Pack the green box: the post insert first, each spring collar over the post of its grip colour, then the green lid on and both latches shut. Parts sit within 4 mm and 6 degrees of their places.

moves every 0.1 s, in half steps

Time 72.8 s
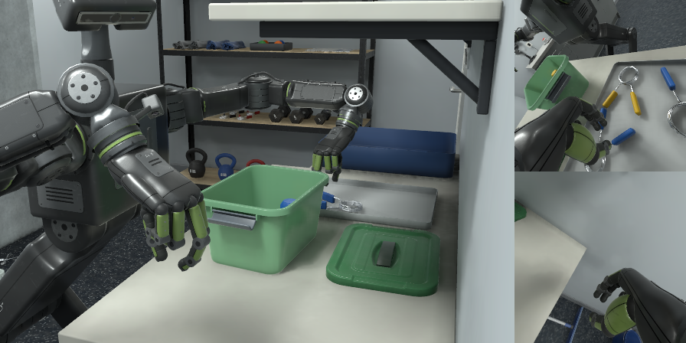C516 R477573408500600500590500457024t515527624i523566626m506566625r490540566l478539559e387553398 L549607594509600500581493558023t515472624i524434625m506433626r490460566l479461560e500554634

L507514517504500500500e503500496
L500502504e500500500
hold
hold
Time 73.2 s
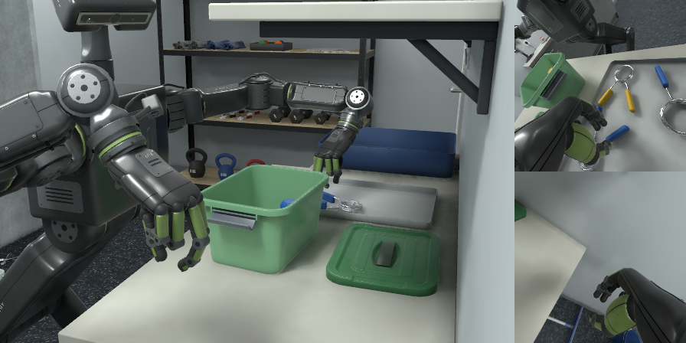C516 R477573408500600500590500457024t515527624i523566626m506566625r490540566l478539559e387553398 L549608596509600502581492558023t515472624i524434625m506433626r490460566l479461560e500554634

L500510500
L500522500
L499530498499502498500
L499534498
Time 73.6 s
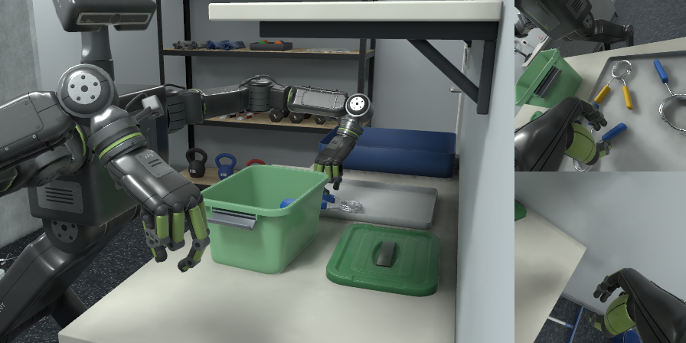C516 R477573408500600500590500457024t515527624i523566626m506566625r490540566l478539559e387553398 L549613595510600501582491557023t515472624i524434625m506433626r490460566l479461560e500556634

L500530500
L500524500
L498512501
R498498501 L498504501
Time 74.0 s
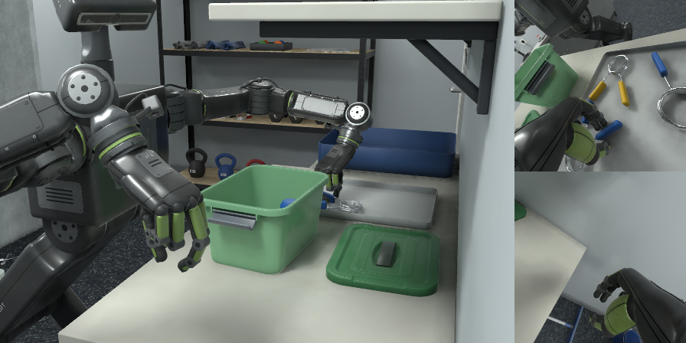C516 R477573408500600500590500457024t515527624i523566626m506566625r490540566l478539559e387553398 L549618596510600501582491557023t515472624i524434625m506433626r490460566l479461560e501557634

hold
Lt500495500i500505500m500506500
hold
Li500505500m500506500
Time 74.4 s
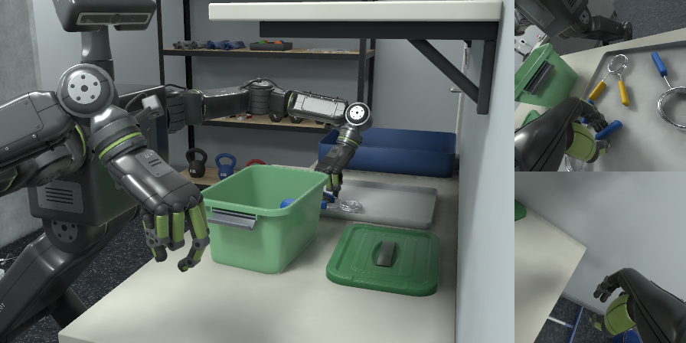C516 R477573408500600500590500457024t515527624i523566626m506566625r490540566l478539559e387553398 L549618595510600501582491557015t515468624i524438625m506438626r490460566l479461560e501557634

Lt500496500i500505500m500506500
Lt500496500i500505500m500506500
Lt500496500i500505500m500506499
Lt500501500i500506500m500501499
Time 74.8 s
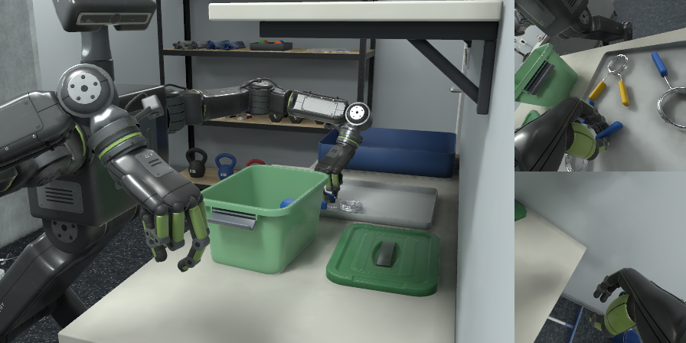C516 R477573408500600500590500457024t515527624i523566626m506566625r490540566l478539559e387553398 L549618595510600501582491557009t515466625i524443626m507443626r490460566l479461560e500557634

Lt501494498i499503499m500504498r500500499
Lt502483494i498506497m499508496r500500497l500500498
Lt503473489i497510495m499512494
Lt503472488i498511495m499512494r500500497l501500497
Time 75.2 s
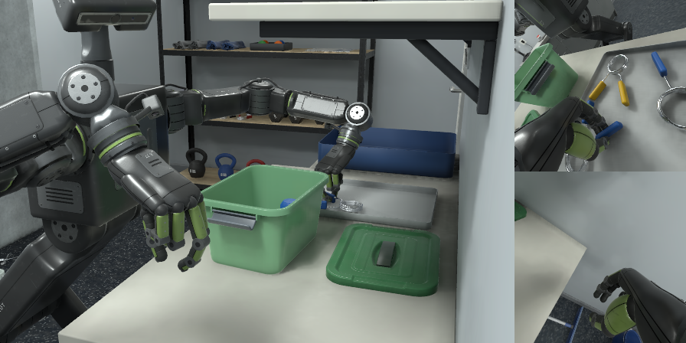C516 R477573408500600500590500457024t515527624i523566626m506566625r490540566l478539559e387553398 L549618596510600501582491557006t515465624i523444625m507444625r490460564l479461558e500557634

Lt503474489i498512495m499513494r500500497l501499497
hold
Lr500500497l500500498
Lr500500497l500500498
hold
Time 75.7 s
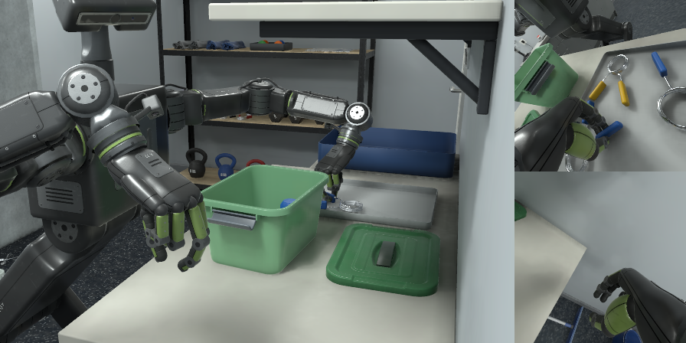C516 R477573408500600500590500457024t515527624i523566626m506566625r490540566l478539559e387553398 L549618596510600501582491557006t515465624i524444625m507444625r491460560l479461555e500557634

Lr500499497l500499498
L499498498
hold
Lr499499499l500499498
L497498499
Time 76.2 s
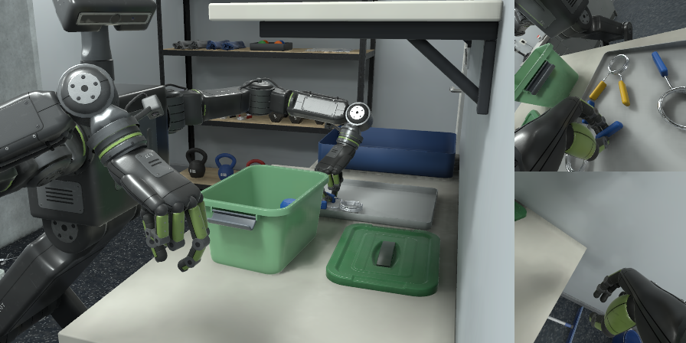C516 R477573408500600500590500457024t515527624i523566626m506566625r490540566l478539559e387553398 L549618595510600501582491557006t515465624i524444625m507444625r490459557l479459552e501557634

hold
Lr500499499l500499499
L498486501
L498466501
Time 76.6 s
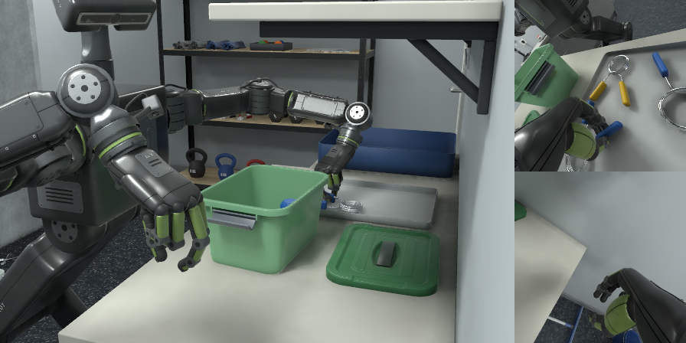C516 R477573408500600500590500457024t515527624i523566626m506566625r490540566l478539559e387553398 L549617595510600501582491557005t515465624i524444625m507444625r490458556l478458551e500557634

L495440496
L490418490e495474503
L481402481500498500500e496466502
L473396474
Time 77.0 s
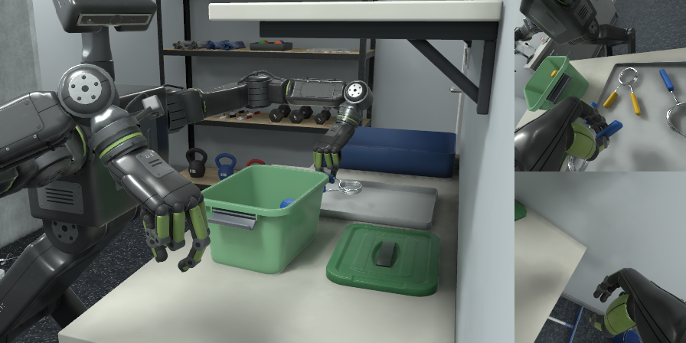C516 R477574408500600500590500457024t515527624i523566626m506566625r490540566l478539559e387554398 L548601593510599501581491557005t515464624i524444625m507443626r490458556l478458551e499552635

L466398466501498502500
L460406455501496502500
L452422444
L441442432500498500500
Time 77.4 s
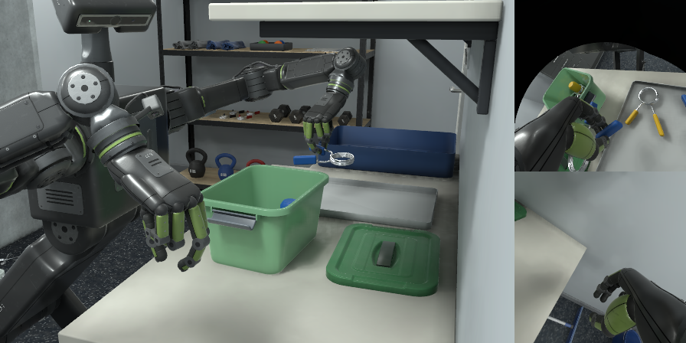C516 R477573408500600500590500457024t515527624i523566626m506566625r490540566l478539559e387554398 L539581583510600502580491559005t515464624i524444625m507443626r490458556l478458551e499547634

L432462423500496500500
L428482420e503484494
L429496418498498501500
L428500416498496501500
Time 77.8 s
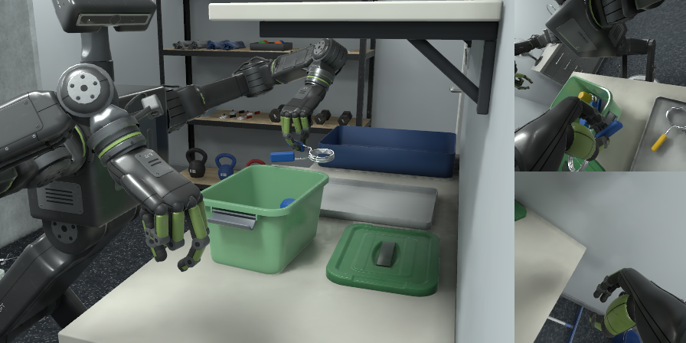C516 R477573408500600500590500457024t515527624i523566626m506566625r490540566l478539559e387554398 L524576565510599503579490561005t515464624i524444625m507443626r490458556l478458551e500544633

L429502418
L434500422498498501500
L445500434498498501500e518484475
L459500452e514486479
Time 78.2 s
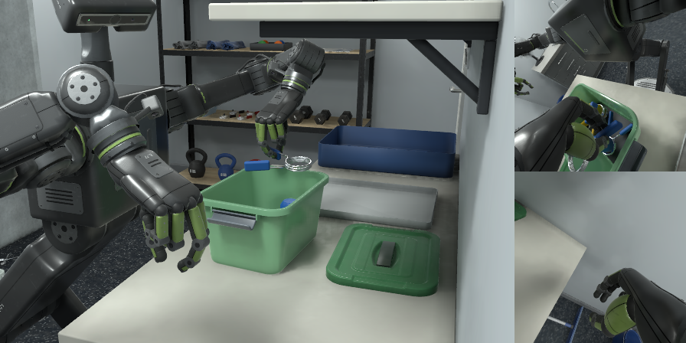C516 R477574408500600500590500457024t515527624i523566626m506566625r490540566l478539559e387554398 L510576548510599503578490562005t515464624i524444625m507443626r490458556l478458551e504541627

L474500473498498501500m498514492r500499500e509492486
L490500490e503496496
hold
hold
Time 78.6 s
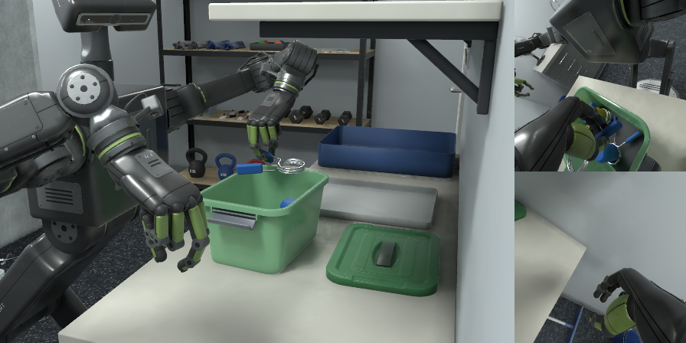C516 R477573408500600500590500457024t515527624i523566626m506566625r490540566l478539559e387554398 L507576544509600503577491563005t515464624i524444625m506444626r490457556l478458550e505540625

hold
hold
L498520501
L498542501498500501500
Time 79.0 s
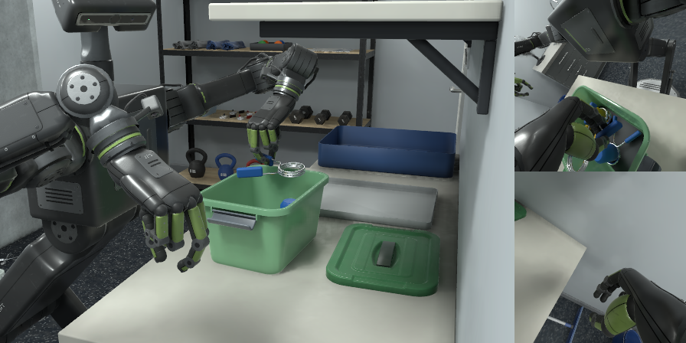C516 R477574408500600500590500457024t515527624i523566626m506566625r490540566l478539559e387554398 L507580544509600503577491563005t515464624i524444625m506444626r490457556l478458550e505541626

L498560501
L499570498497500499500
L497566499
L498556501e498514505
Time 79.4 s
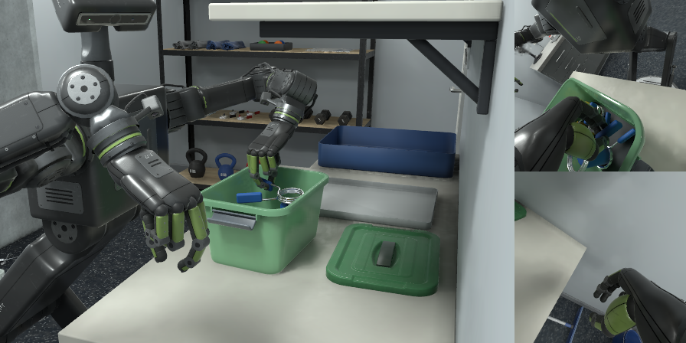C516 R477574408500600500590500457024t515527624i523566626m506566625r490540566l478539559e387554398 L507594544509600502577492563005t515464624i524444625m506444626r490457556l478458550e506547627

L501552502
L501552502
L501552502
L501546502
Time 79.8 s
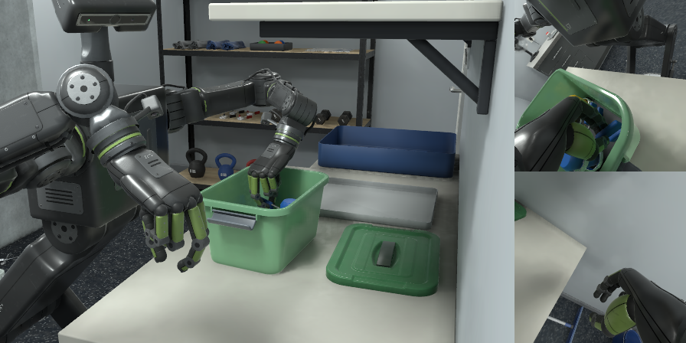C516 R477573408500600500590500457024t515527624i523566626m506566625r490540566l478539559e387554398 L507606544509600502577492563005t515464624i524444625m506444626r490457556l478458550e506551627

L501538502
L499528503
L498516501
hold
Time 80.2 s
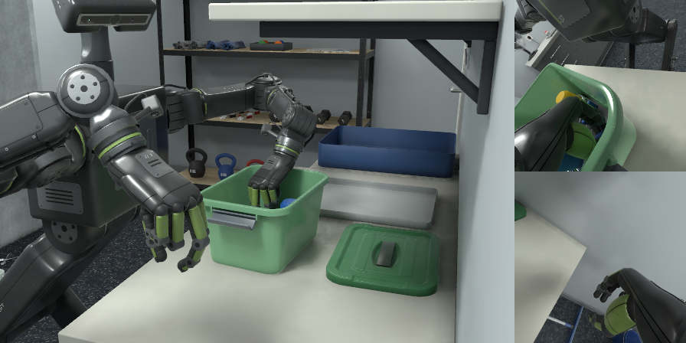C516 R477573408500600500590500457024t515527624i523566626m506566625r490540566l478539559e387554398 L507611544509600501577492563005t515464624i524444625m506444625r490457556l478458550e506553627

hold
hold
Lt501487496i499506498m500506497
Lt499500500i500501500m500501500
Lt500502500i500498500m500498500
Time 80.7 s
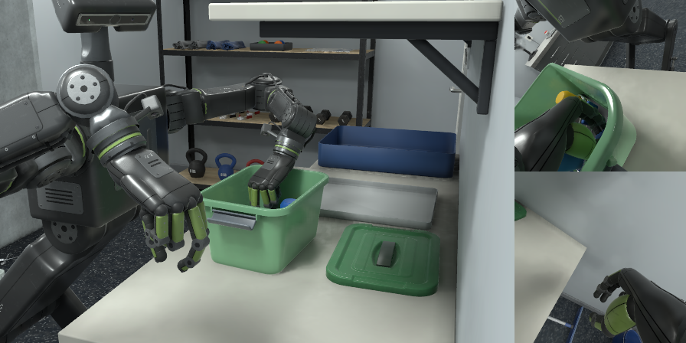C516 R477573408500600500590500457024t515527624i523566626m506566625r490540566l478539559e387554398 L507611544509600501577492563008t515466624i524443626m506444625r490457556l478458550e506553627

Lt500504500i500496500m500496500
Lt500504500i500493500m500493500r500501502l500501501
Lt500504500i500494500m500493500r500500504l501502505
Lt500502500m500496500r500501504l500502504
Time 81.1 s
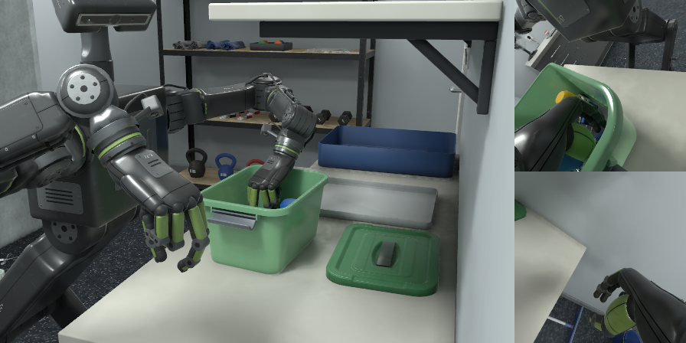C516 R477573408500600500590500457024t515527624i523566626m506566625r490540566l478539559e387554398 L507611544509600501577492563019t515471624i524437625m506437625r490457559l478460553e506553627

Lr500503504l501502506
L499488503t500499500r500503504
L499466503r500501504l501501504
L498440501r500499503e497474499
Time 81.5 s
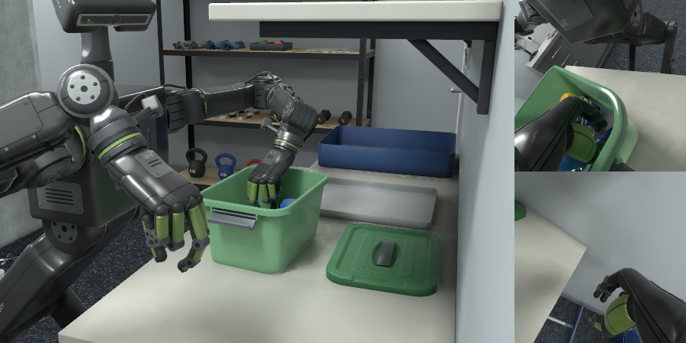C516 R477574408500600500590500457024t515527624i523566626m506566625r490540566l478539559e387554398 L507607544509600501577492563019t515470624i524436625m506436625r490460564l479461558e506552627

L498416501r500500502e496464500
L498400501r500500502
L499392503
L516408517t500501500m501499500
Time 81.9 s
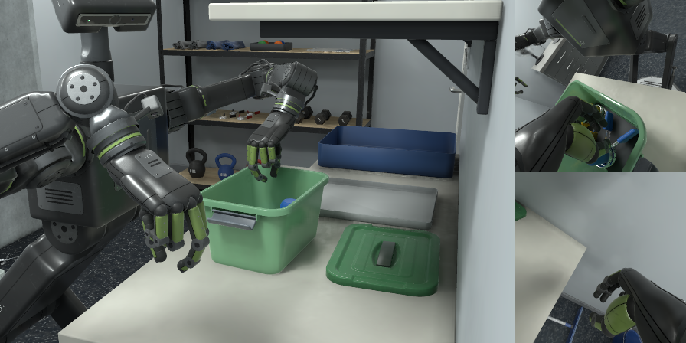C516 R477573408500600500590500457024t515527624i523566626m506566625r490540566l478539559e387554398 L507585544510600501577492563019t515470624i524436625m506436625r490460566l479461559e505545627

L543438543501498502500
L566468565502494504500i500499500e482498521
L577488577502494504500
L579498580501494502500t500501500m500499500
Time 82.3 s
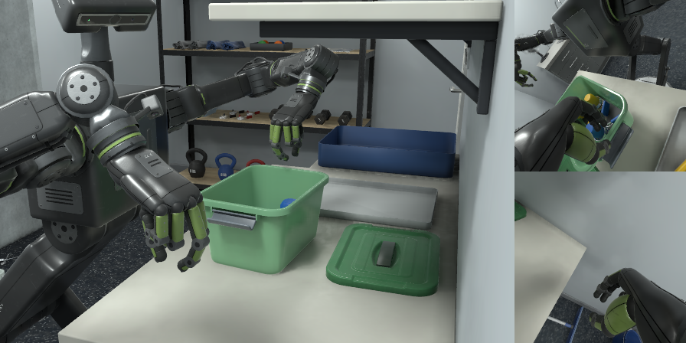C516 R477573408500600500590500457024t515527624i523566626m506566625r490540566l478539559e387554398 L522579559507600502575493566021t515471624i524435625m507435625r490460566l479461559e502544631

L576502580501494502500i500499500
L574506583502494504500
L566510587504494503500e491504509
L560516593503494501500t500501500i500499500e491502509
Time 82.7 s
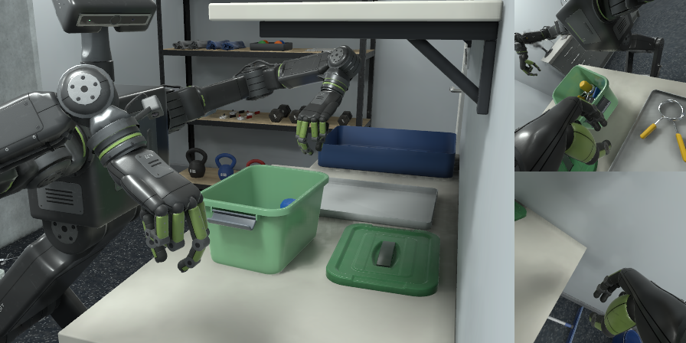C516 R477574408500600500590500457024t515527624i523566626m506566625r490540566l478539559e387554398 L537581577505600503572494569023t515472624i524434625m507434625r490460566l479461559e499547634

L552520597503494501500
L542526600501494502500
L534530602501494502500
L527534601504494503500
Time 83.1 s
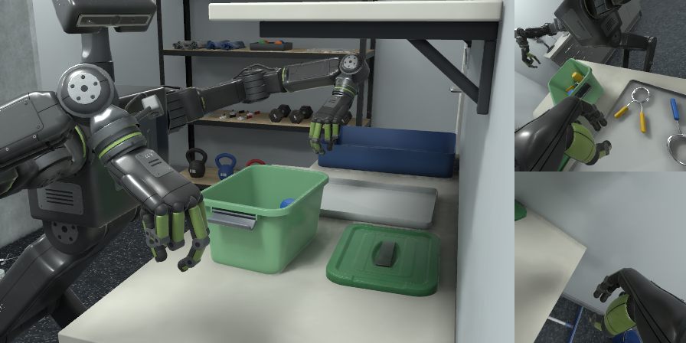C516 R477573408500600500590500457024t515527624i523566626m506566625r490540566l478539559e387554398 L546587599502600503569496572024t515473624i524434625m507434625r490460566l479461559e497550636

L522536601504494503500
L518536599503494501500e492502506
L517532593501494502500
L514526578501494502500
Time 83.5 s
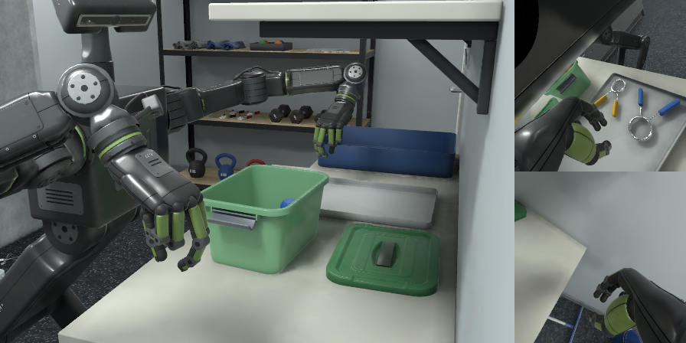C516 R477573408500600500590500457024t515527624i523566626m506566625r490540566l478539559e387554398 L550594621500600504565497576024t515473624i524434625m507434625r490460566l479461559e496551637

L509522556e510494493
L506512533e503488494
hold
hold
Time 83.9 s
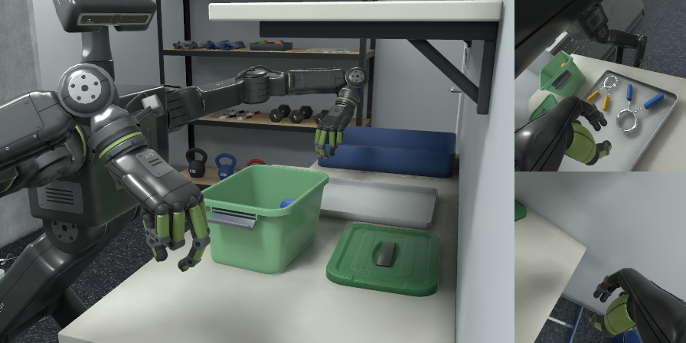C516 R477573408500600500590500457024t515527624i523566626m506566625r490540566l478539559e387554398 L551597627500600504565497576024t515473624i524434625m507434625r490460566l479461559e497550636

L499496498502500499500
hold
B496500500
B484500501
